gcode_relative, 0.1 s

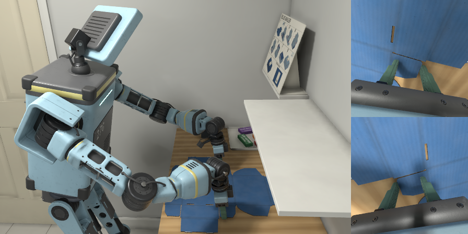R 571 -127 18, 14 10 -98, 1 99 10, 51. L 573 189 17, 13 -10 -99, -1 99 -10, 50. Base. Camera 501 -1133 865, -9 91 -41, 100 9 -4

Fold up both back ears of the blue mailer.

T1 G91 G1 X-0.7 Y0.6 Z6.1 A1.3 B-0.2 C0.3 S50.0
T2 G91 G1 X-0.3 Y-1.5 Z6.7 A-1.4 B0.0 C0.0 S49.6
